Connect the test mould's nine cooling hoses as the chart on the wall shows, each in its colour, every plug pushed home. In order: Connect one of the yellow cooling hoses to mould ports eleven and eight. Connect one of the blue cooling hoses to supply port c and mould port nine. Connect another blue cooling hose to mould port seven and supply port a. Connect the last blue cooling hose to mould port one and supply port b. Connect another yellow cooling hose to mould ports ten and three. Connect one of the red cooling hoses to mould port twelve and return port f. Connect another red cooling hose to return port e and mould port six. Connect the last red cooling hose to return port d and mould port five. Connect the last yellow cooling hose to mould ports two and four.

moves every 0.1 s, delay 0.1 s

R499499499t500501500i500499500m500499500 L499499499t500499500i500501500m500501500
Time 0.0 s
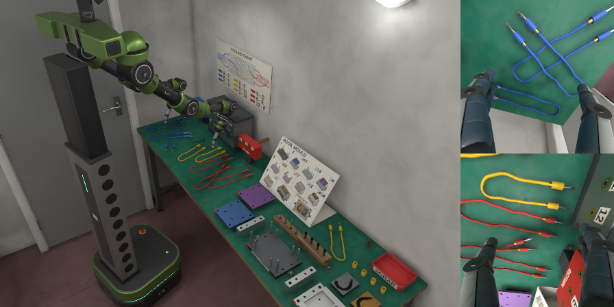C535 R488804711500600500568500574126t500425646i512574647m488574647e445717664 L407804786500600500432500426126t500575645i512426647m488426647e363717738

R497501499502497499500t500509500i500491500m500491500 L501500499503502497500t500491500i500509500m500509500
R494505500505491498500t500512500i500488500m500488500 L503502500507504493500t500488500i500512500m500512500
R489509500509483495500t500511500i500489500m500489500 L506504500513509487500t500489500i500511500m500511500
R483511499512475493500t500510499i500490499m500490499 L508505499518513482500t500489500i500511500m500511500
R477510497514469492500t500511500i500489500m500489500 L505502492520520480500t500489500i500511500m500511500
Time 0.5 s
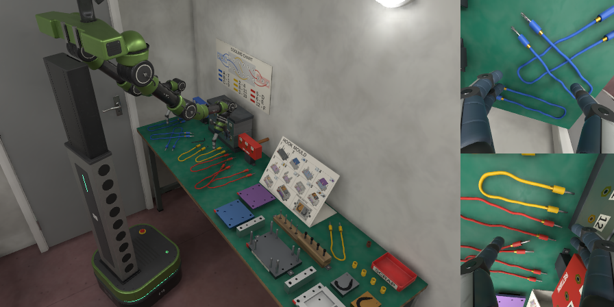C535 R487806712502600505560494580106t500438646i512561647m488561647e442721661 L408805786508599507429511430107t500563646i512439647m488439647e360722734

R473507493514465491500t500511500i500489500m500489500 L499497481520527481500t500489500i500511500m500511500
R469502488513463490500t500512500i500488500m500488500 L490491468518533485500t500489500i500511500m500511500
R467496482512461490500t500511500i500489500m500489500 L480486457515537491500t500489500i500511500m500511500
R464489476510460489500t500511500i500489500m500489500 L472482450513540497500t500489500i500511500m500511500
R463483470508460488500t500511500i500488500m500488500 L465479447511541501500t500489500i500511500m500511500
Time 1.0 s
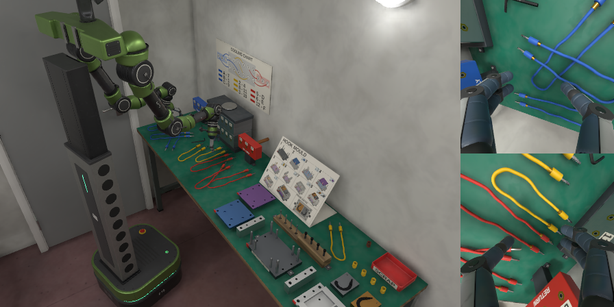C535 R476807709506597525516474595072t500455646i512544647m488544647e424736646 L407803778534592521415540466073t500546646i512456647m488456647e343738714

R461476464505460487500t500512500i500488500m500488500 L462477447510542504500t500489500i500512500m500512500
R460470459503460487500t500512500i500488500m500488500 L460475450510541506500t500488500i500512500m500512500
R461464454500461486500t500512500i500488500m500488500 L459473454511541508500t500488500i500512500m500512500
R463459451498463486500t500505499i500496499m500496499 L457470457512540509500t500498499i500502499m500502499
R467456450497466486500t500517494i500487496m500487496 L456467461513539510500t500488497i500510498m500510498
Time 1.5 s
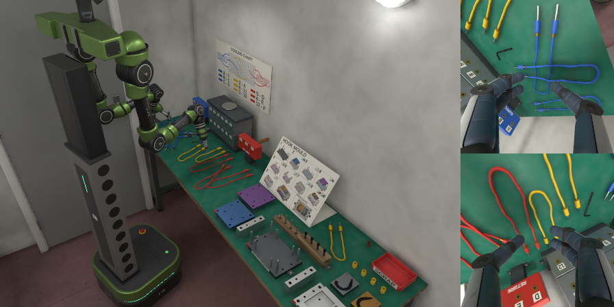C535 R462797695506594534462471588037t500472646i512527647m488527647e405744622 L393794759539591514409535521039t500528646i512472647m488472647e323744694

R470455451496470487500t500505499i500496499m500496499 L455465465513537511500t500495500i500505500m500505500
R476460456496475489500t500515495i500488497m500488497 L459468471511532511500t500490497i500508498m500508498
R482468465496481491500t500496503i500502502m500502502 L466473478509525509500t500479492i500517495m500517495
R488478477497487494500t500505500i500496500m500496500 L476481486506517507500t500495499i500504499m500504499
R494488488t500492503i500505502m500505502 Lt500507503i500496502m500496502
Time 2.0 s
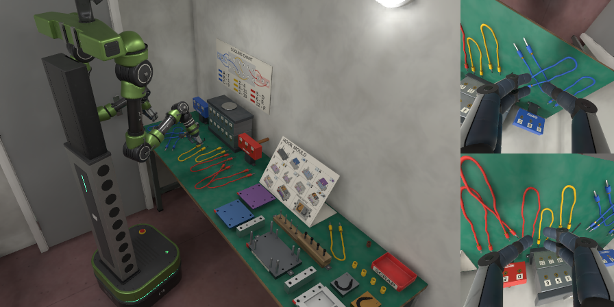C535 R452782678509594532430483569018t500483643i512518645m488518645e392743601 L378782747532594512424518562008t500511641i512486643m488486643e306743680

L494495497t500513505
Li500494502m500494502
hold
hold
hold
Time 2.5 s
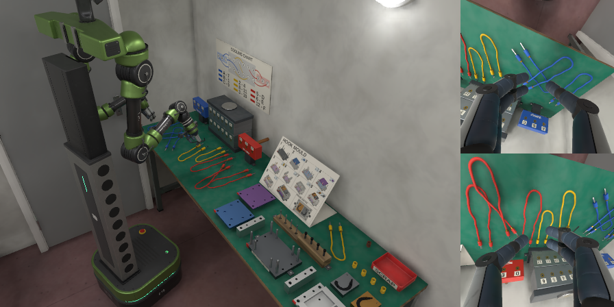C535 R451780677509594532427485566028t500477645i512522646m488522646e390742598 L375780746530595512427515567027t500522645i512478646m488478646e303742678

hold
R499499499
R499499498 L499499499
hold
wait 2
L499500499 B501501499
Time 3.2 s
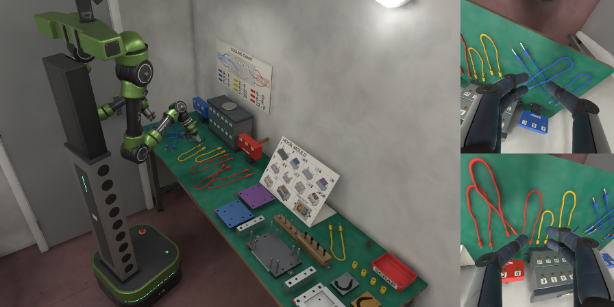C535 R451780676509594532427485566028t500477645i512522646m488522646e390742598 L375780745530595512427515567027t500523645i512478646m488478646e302742678

B505505496
R499500500 B514513490
B524522482
B533530475
B540537470
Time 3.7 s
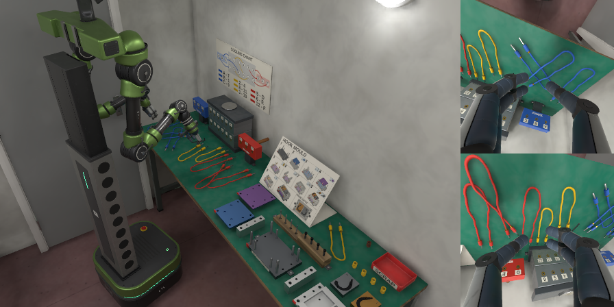C535 R452780678510594532429484568028t500477645i512522646m488522646e389742603 L378779750531594512429514569027t500523645i512478646m488478646e303742686

B546542466
R500500502 B550544464
B551544463
B550544463
B546541465
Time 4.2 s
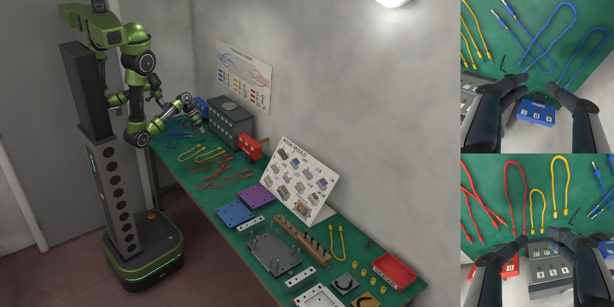C535 R458780701514594530438485577028t500477645i512522646m488522646e385742630 L394780781532595507438515577027t500523645i512478646m488478646e311742722

B541537469
B534530475
B526524481
B516515488
hold
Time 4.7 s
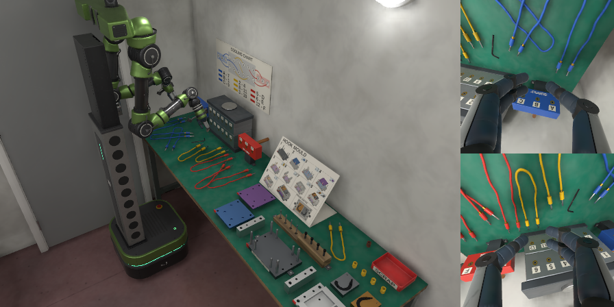C535 R465780715517595528446485583028t500477645i512522646m488522646e385742652 L409781801532595504446515583027t500523645i512478646m488478646e320742752

hold
hold
hold
hold
L501501503
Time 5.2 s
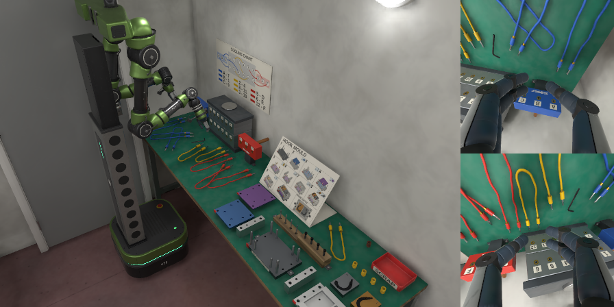C535 R464780713517594528446485583028t500477645i512522646m488522646e385742654 L409780800532595504446515583027t500523645i512478646m488478646e321742754

hold
hold
hold
hold
hold
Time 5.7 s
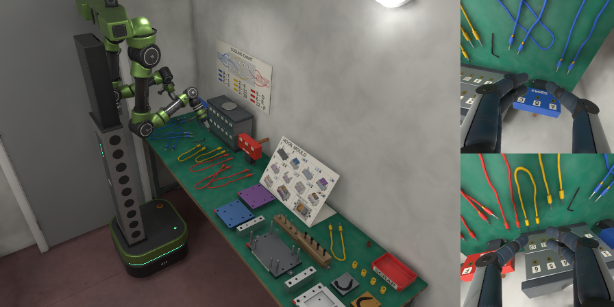C535 R465780714517594528446485583028t500477645i512522646m488522646e385742654 L409780801532595504446515583027t500523645i512478646m488478646e321742754

hold
hold
R497510506498498501500 L504505495498500501500
R494522511496496501500 L509510488497501502500
R491539519493493502500 L517519479494502503500
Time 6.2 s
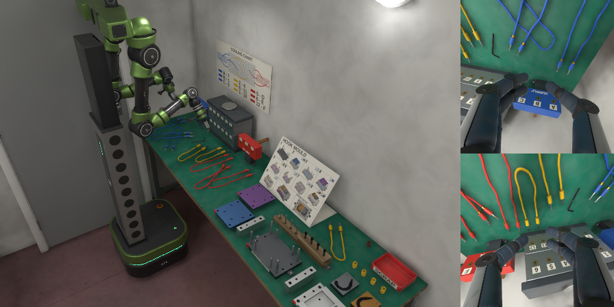C535 R464781715517595528446485583028t500477645i512522646m488522646e386742654 L410781800532595503446515583027t500523645i512478646m488478646e322742754

R488552525490491503500 L523525473493502505500
R487561530489490503500 L528530467491502506500
R485566533488489504500 L530533465490503506500
R485566533488489504500 L529533465489503506500
R485562531488490504500 L527530468490503505500
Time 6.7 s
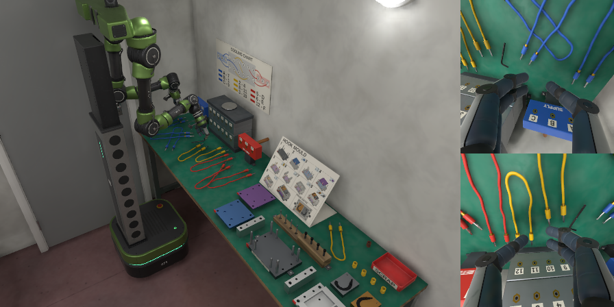C535 R460802725510598516437494577028t500477645i512522646m488522646e392744658 L419791789526596493447520583027t500523645i512478646m488478646e329744758

R487551525490491503500 L521524473492502504500
R489538519493493502500 L515517480494501503500
R493523511 L508510487
hold
R498504502
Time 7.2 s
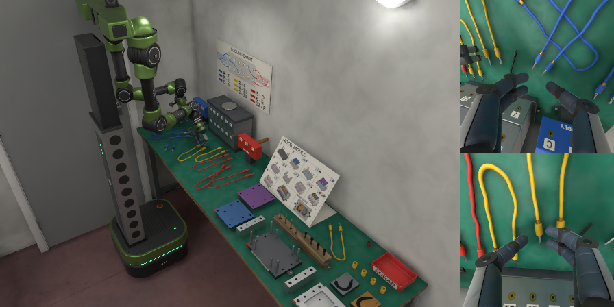C535 R456819733506600506429500571028t500477645i512522646m488522646e400744668 L426799780520597484448525582027t500523645i512478646m488478646e338744761

hold
hold
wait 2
R499509499500501500500
R498519499
R498527498499501500500
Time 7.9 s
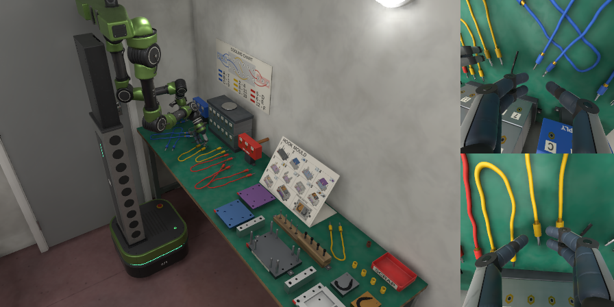C535 R456820733506600506429500571028t500477645i512522646m488522646e400744669 L426799780520596484448525582027t500523645i512478646m488478646e339744761

R498528499
R499524499
R499518500500501500500
R499512499
hold
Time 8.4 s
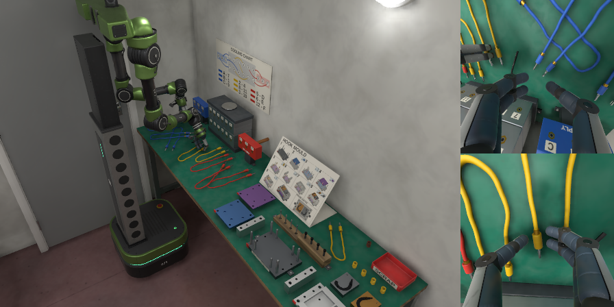C535 R456830733506600505430500571028t500477645i512522646m488522646e402744672 L426799780520597484448525582027t500523645i512478646m488478646e339744761

hold
Ri500501501
hold
hold
Rt500504500i500497501m500496500
hold
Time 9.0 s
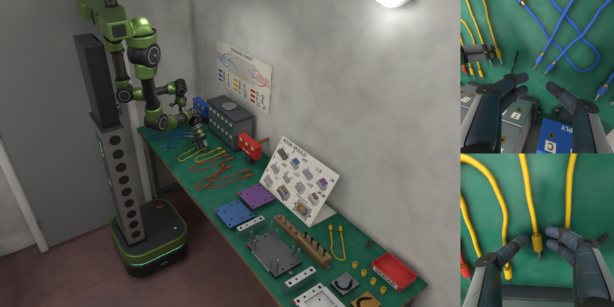C535 R455831733505600505430500572028t500477645i512521646m488522646e402744672 L426799780520596484448525582027t500523645i512478646m488478646e339744761

Rt500504500m500495500
Rt500504500i500496500m500495500
Rt500504500m500496500
Rt500504500m500495500
Rt500504500i500497501m500495500
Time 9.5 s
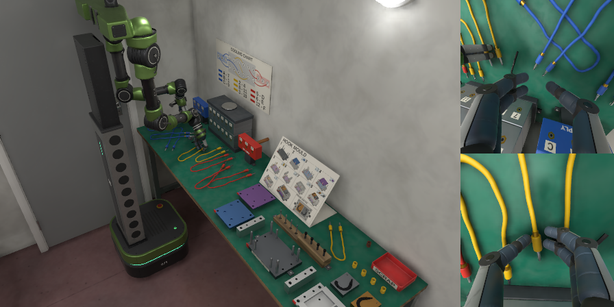C535 R455831733505600505430500572018t500482645i512519646m488516646e402744672 L426799780520596484448525582027t500523645i512478646m488478646e339744761

Rt500502500i500497501m500500501
Rt500499500i500497501m500501500
Ri500496500
Ri500496500
hold
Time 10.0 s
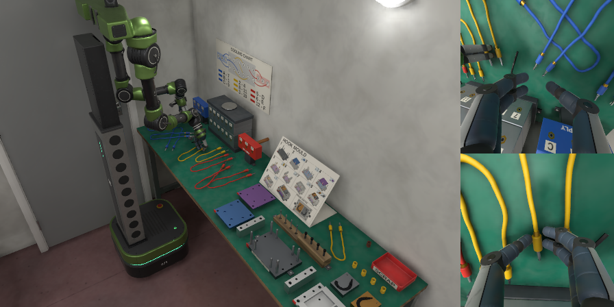C535 R455831733505600505430500572016t500483645i512517646m488515647e402744672 L426799780520596484448525582027t500523645i512478646m488478646e339744761

Ri500496501
hold
Ri500496501
Ri500496500
Ri500495500
hold
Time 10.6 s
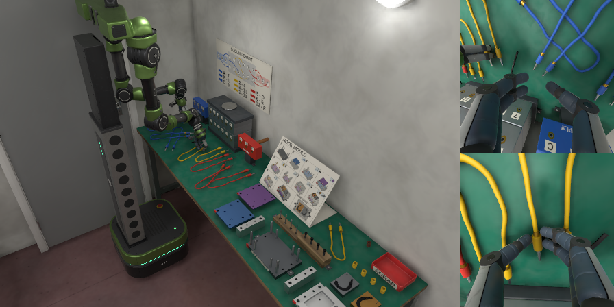C535 R455831734505600505430500572014t500483645i512513646m488515647e402744672 L426799780520596484448525582027t500523645i512478646m488478646e339744761

Ri500496501
Rt500503499i500499500m500496499
Rt500512495i500493497m500490496
Rt500519491i500487494m500484493
Rt500520490i500485493m500483492
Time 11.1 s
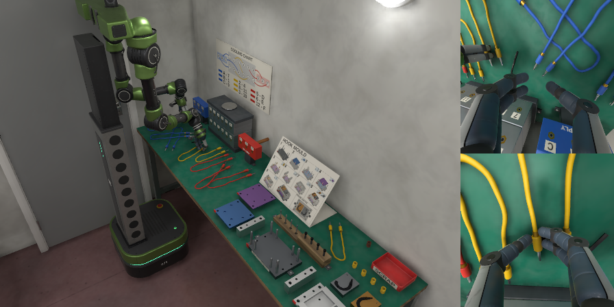C535 R455831734505600505430500572010t500484645i512510646m488513646e402744672 L426799780520596484448525582027t500523645i512478646m488478646e339744761

Rt500519491m500484493
hold
hold
R499493497
R499484495502500500500
R499468492507500502500
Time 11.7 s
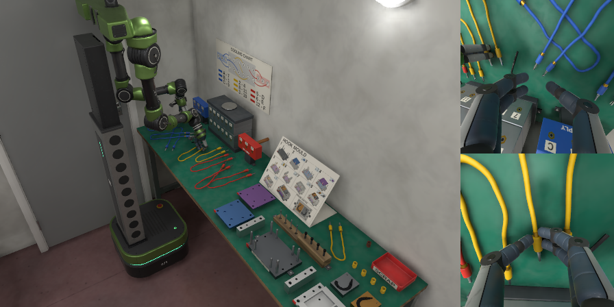C535 R455830733505600505430500572008t500486644i512510645m488513646e402744672 L426799780520596484448525582027t500523645i512478646m488478646e339744761

R498455489513499505500 L500500498500500501500
R497446485520499508500 L503504491501499502500
R497444480526499511500 L509508482501497504500
R495454471529499512500 L516514469502495506500
R494467464529499512500 L522520458503493508500
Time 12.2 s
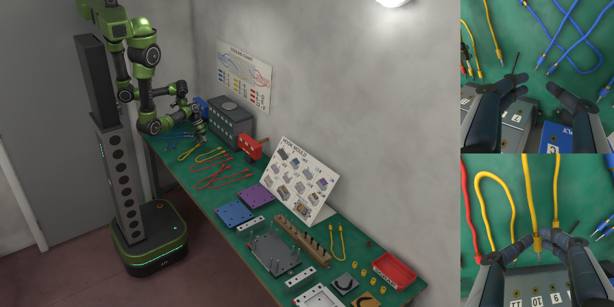C535 R455814729496597526431479569008t500486643i512510645m488513646e394744660 L427801777518597484446523581027t500523645i512478646m488478646e340744761

R493481464525500509500 L526524450504491509500
R494490469519500506500 L528526446504490510500
R495495480512500503500 L528526444503490509500
R497498489 L528526443503491508500
L527526446503491508500
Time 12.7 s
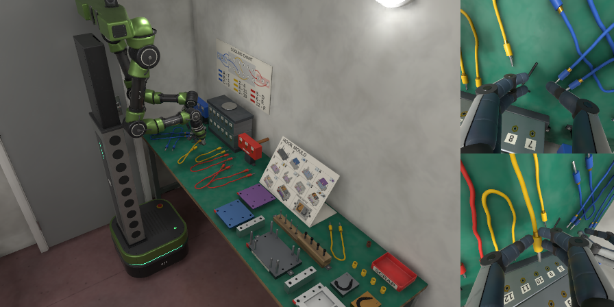C535 R452807718486585551434453559008t500486643i512510645m488513646e377741653 L438810759508599491435512575027t500523645i512478646m488478646e357743760

L525524450503491509500
L520519459503492509500
L515513469503493508500
L508507480
hold
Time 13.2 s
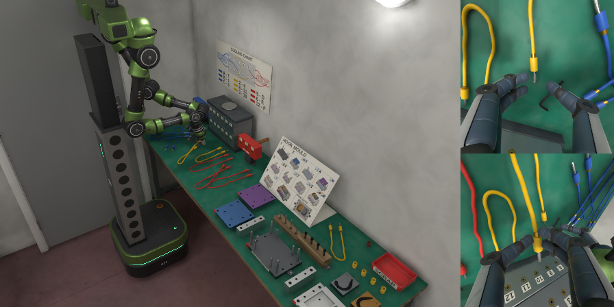C535 R452807717486584552434453559008t500486643i512510645m488513646e376740653 L446819742498600496426501568027t500523645i512478646m488478646e379736752

hold
hold
hold
hold
hold
hold
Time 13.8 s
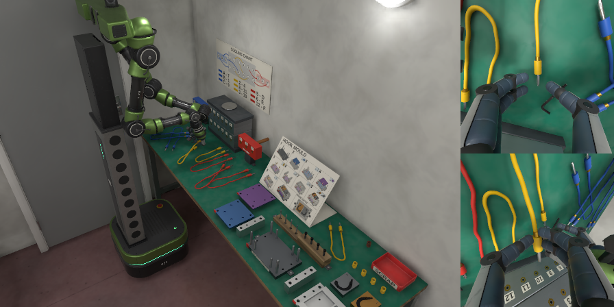C535 R452807717486584552434453559008t500486643i512510645m488513646e376740653 L447819740496600496426500567027t500523645i512478646m488478646e383733750

L499499501
hold
hold
R500504500504501505500
R502508499508503509500
R504514499512505514500
